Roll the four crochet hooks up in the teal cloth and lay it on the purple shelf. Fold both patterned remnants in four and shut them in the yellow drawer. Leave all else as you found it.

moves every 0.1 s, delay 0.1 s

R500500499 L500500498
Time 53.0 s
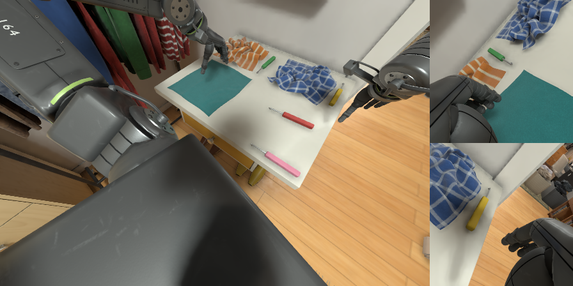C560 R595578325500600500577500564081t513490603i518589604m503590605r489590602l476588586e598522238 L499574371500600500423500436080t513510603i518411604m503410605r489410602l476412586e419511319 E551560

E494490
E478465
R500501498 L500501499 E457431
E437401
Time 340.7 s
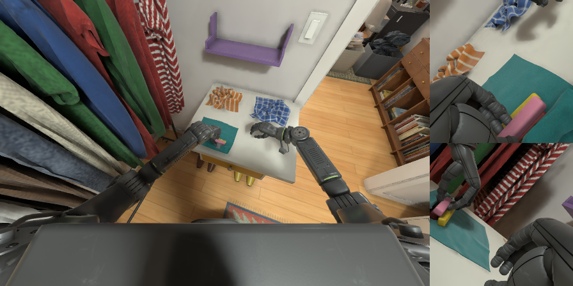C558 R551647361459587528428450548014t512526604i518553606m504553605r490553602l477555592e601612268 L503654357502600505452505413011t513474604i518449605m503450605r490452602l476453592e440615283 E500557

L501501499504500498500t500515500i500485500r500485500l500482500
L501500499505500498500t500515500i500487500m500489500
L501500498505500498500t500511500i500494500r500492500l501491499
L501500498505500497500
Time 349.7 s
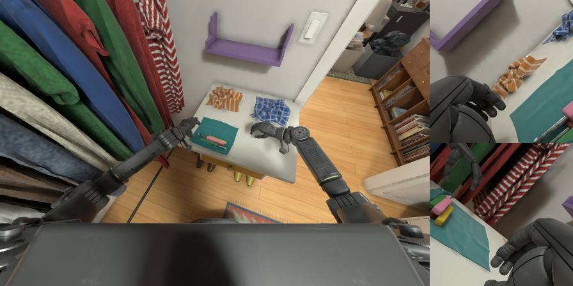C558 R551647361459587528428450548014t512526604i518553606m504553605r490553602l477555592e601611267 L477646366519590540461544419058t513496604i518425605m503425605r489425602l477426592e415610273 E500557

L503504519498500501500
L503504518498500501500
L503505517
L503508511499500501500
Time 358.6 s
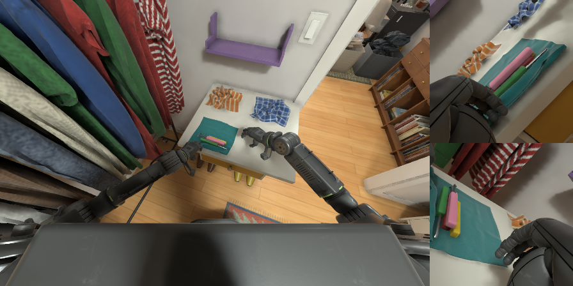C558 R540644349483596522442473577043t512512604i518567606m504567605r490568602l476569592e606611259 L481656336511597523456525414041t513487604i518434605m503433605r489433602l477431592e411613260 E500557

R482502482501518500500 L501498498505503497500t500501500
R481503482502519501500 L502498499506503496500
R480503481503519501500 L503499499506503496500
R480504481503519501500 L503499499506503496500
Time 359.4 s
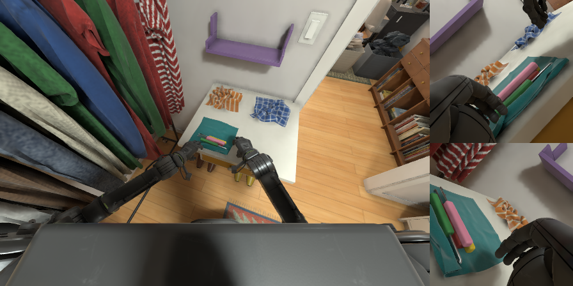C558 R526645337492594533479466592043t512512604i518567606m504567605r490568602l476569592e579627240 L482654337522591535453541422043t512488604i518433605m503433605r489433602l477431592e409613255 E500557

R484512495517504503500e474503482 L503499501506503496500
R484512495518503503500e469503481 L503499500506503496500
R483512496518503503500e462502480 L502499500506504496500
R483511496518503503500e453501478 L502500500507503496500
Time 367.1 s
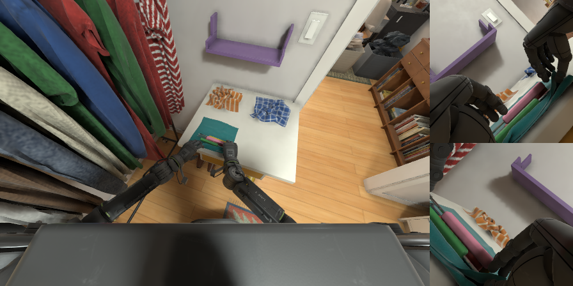C558 R515654345498581558498442581007t513527605i518545606m504548606r490546602l477551592e574628246 L483652338537579549452562437043t512488604i518433605m503433605r489433602l477431592e411615248 E500557

R502503496495503500500t500505500i500494498m500494500l500494500
R502503497496502500500t500505500m500494500r500495500l500494500
Rt500507499m500494499l500494500
R501502499499501500500t500508499
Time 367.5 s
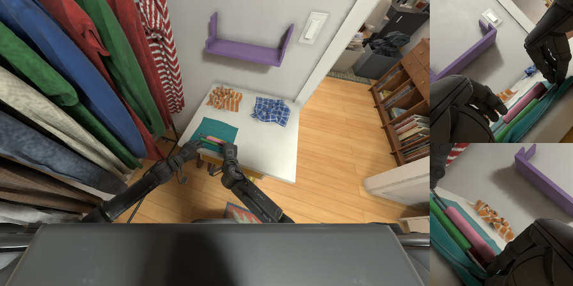C558 R515655343500584554500446584000t512530605i518541605m504541606r489540602l476544592e573628246 L483652338537579549452562437043t512488604i518433605m503433605r489433602l477431592e411615248 E500557

Ri499498499m500499499
Rt501509497i499497499m500498499
Rt501513495i499494497m500496498
R502501499t502516494i499491497m500495498l500499500
hold
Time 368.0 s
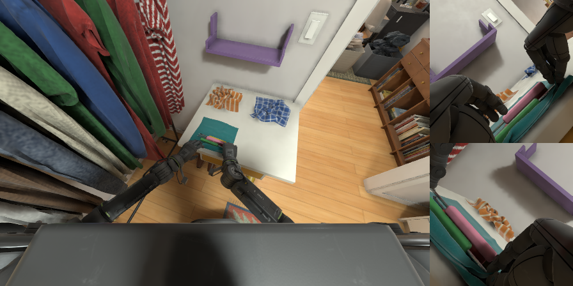C558 R515655343501585553501447585000t513533605i518543606m503539606r490539602l476540592e573628246 L483652338537579549452562437043t512488604i518433605m503433605r489433602l477431592e411615248 E500557

Rm501496498
hold
hold
R501500498501500500500t501514495
R501498498502500500500
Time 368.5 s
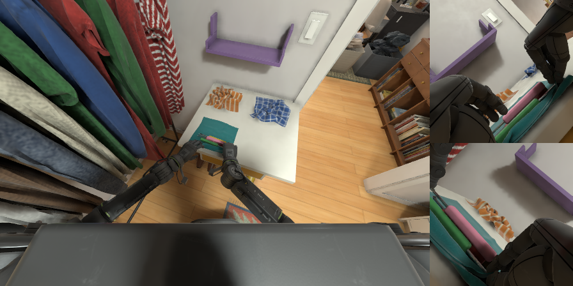C558 R515655343501585553501447585000t513533605i518543606m504539606r490539602l476540592e573628246 L483652338537579549452562437043t512488604i518433605m503433605r489433602l477431592e411615248 E500557

R501496497503500500500e491501504
R501495496504500500500e494501505
R500494495505500500500e493501504
R500494495505500500500
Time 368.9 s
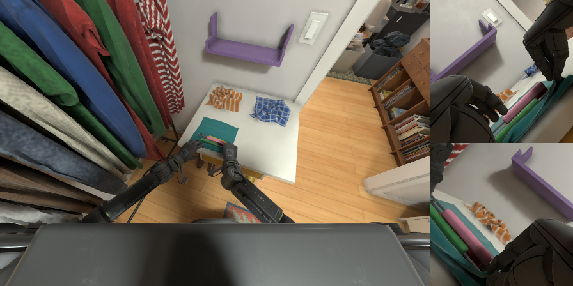C558 R515653343501583556501444583000t513533605i518543606m504539606r490539602l476540592e574628246 L483652338537579549452562437043t512488604i518433605m503433605r489433602l477431592e411615248 E500557

R500494495505500500500
R500494494504500500500
R499493494504500500500
R500494494504500500500
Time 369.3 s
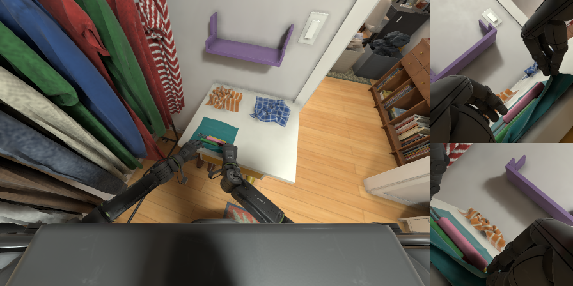C558 R515650341501579561501439579000t513533605i518543606m504539606r490539602l476540592e575628245 L483652338537579549452562437043t512488604i518433605m503433605r489433602l477431592e411615248 E500557

R500495495504500500500
R500497496
R501498497502500500500
hold
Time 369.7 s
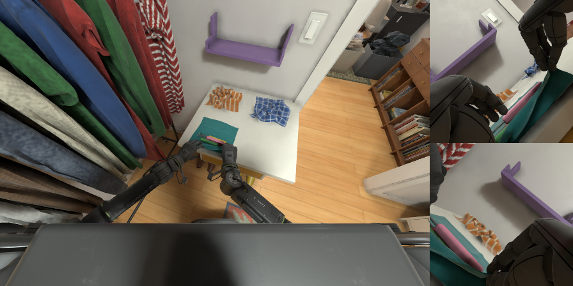C558 R514648340501577564501436577000t513533605i518543606m504539606r490539602l476540592e575628243 L483652338537579549452562437043t512488604i518433605m503433605r489433602l477431592e411615248 E500557

hold
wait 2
R501501497501500500500 L501501499501501500500
R501501495502500500500 L500502498502501499500
R500501492504500500500 L499502497503500498500
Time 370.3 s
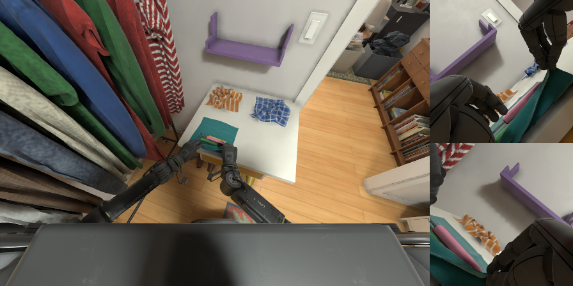C558 R514648339501576565500435576000t513533605i518543606m504539606r490539602l476540592e575628243 L483652338538579549452562438043t512488604i518433605m503433605r489433602l477431592e411615248 E500557

R500501491505500501500 L498503496503500497500
R500501489506500500500 L497503495503500497500
R499501489506500500500 L497503495503500497500
R499502489506500500500 L497503496504500497500
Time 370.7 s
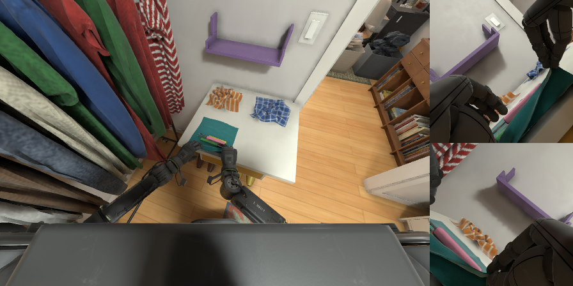C558 R514648337501573568501432573000t513533605i518543606m504539606r490539602l476540592e576628241 L482652337540576551454565440043t512488604i518433605m503433605r489433602l477431592e412616245 E500557

R499503489506500500500 L497503495504500497500
R500505490506500500500 L497503495504500498500
R500505490506500500500 L497504495504500498500
R500505490506500500500 L497504495504499497500
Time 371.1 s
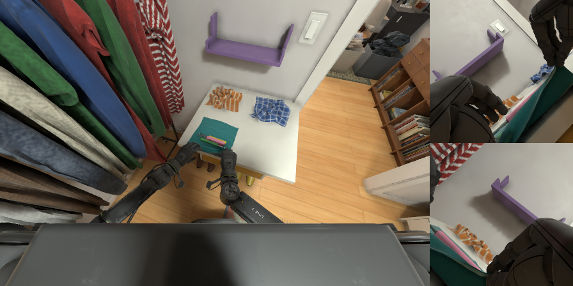C558 R513648334501567574500426567000t513533605i518543606m504539606r490539602l476540592e576627239 L481653335543572555456570443043t512488604i518433605m503433605r489433602l477431592e414618240 E500557

R499505490505500500500 L497504495504499497500
R499505491504500500500 L498503496
R500504492503500500500 L499502497502500498500
hold
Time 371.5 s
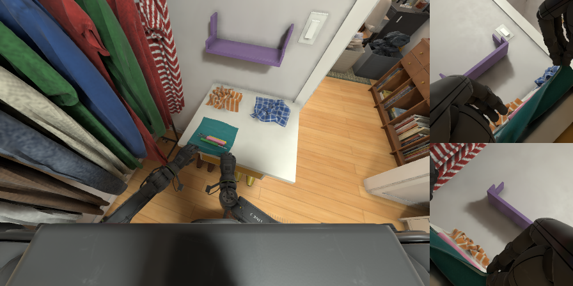C558 R512649331501563578500422563000t513533605i518543606m504539606r490539602l476540592e576627238 L479654334544568558459573446043t512488604i518433605m503433605r489433602l477431592e416619237 E500557

hold
hold
hold
L504501501501500500500
L507502502502499499500
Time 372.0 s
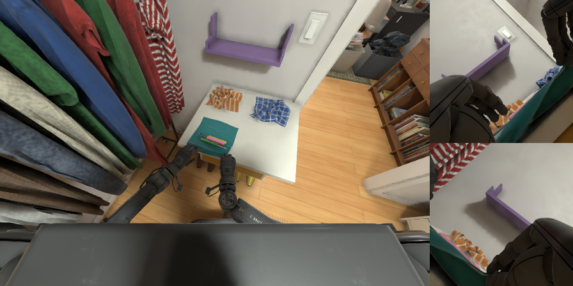C558 R512650330501562579500421562000t513533605i518543606m504539606r490539602l476540592e577627238 L479654334545567559460574447043t512488604i518433605m503433605r489433602l477431592e416619237 E500557

L510503504503499498500
L513504506504498498500
L515505507504498497500
L515505507504498497500
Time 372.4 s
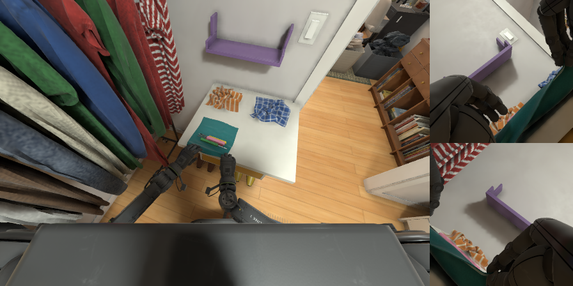C558 R512650330501562579500421562000t513533605i518543606m504539606r490539602l476540592e577627238 L482654336546564562462577449043t512488604i518433605m503433605r489433602l477431592e421621237 E500557

L515504507504499497500
L514503507504499498500
L512501506503499498500
L509500506
